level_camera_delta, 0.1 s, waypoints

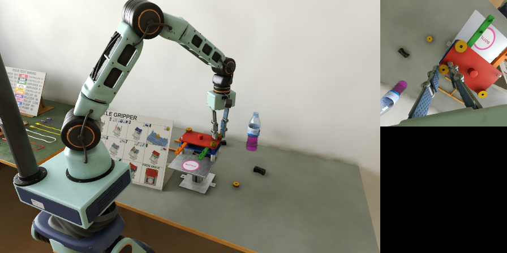R 121 510 921, 0 100 0, -90 0 -44, 24. Base. Camera 743, 0 46 89, 100 0 0

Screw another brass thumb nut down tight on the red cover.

R500500500500581500491 B500501500
